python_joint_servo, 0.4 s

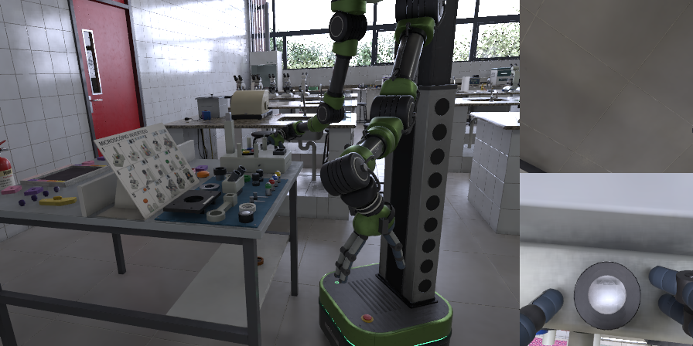R joints 77 10 66 75 -88 139, 351 -512 40, 50 72 -49, -86 48 -18, 67, tips 0 -41 145, 12 40 146, -12 46 146. L joints 41 33 50 -27 -113 -45, 442 593 16, 0 0 -100, -100 0 0, 126, tips 0 75 145, 12 -74 147, -12 -74 147. Torso joints 659. Base. Camera 840 1204 438, -23 -93 -27, -97 25 -4
right.servo_j([1.341, 0.181, 1.156, 1.307, -1.534, 2.424])
right.gripper.move(0.067)
right.move_thumb(0.000, -0.041, 0.145)
right.move_index(0.012, 0.040, 0.146)
right.move_middle(-0.012, 0.046, 0.146)
left.servo_j([0.712, 0.573, 0.871, -0.472, -1.968, -0.779])
left.gripper.move(0.126)
left.move_thumb(0.000, 0.075, 0.145)
left.move_index(0.012, -0.074, 0.147)
left.move_middle(-0.012, -0.074, 0.147)
torso.move(0.659)
base.move(0.000, 0.000, 0.000)

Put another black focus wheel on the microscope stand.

right.servo_j([1.343, 0.261, 1.083, 1.279, -1.558, 2.415])
right.gripper.move(0.065)
right.move_thumb(0.000, -0.041, 0.146)
right.move_middle(-0.012, 0.041, 0.147)
left.servo_j([0.712, 0.573, 0.872, -0.472, -1.968, -0.779])
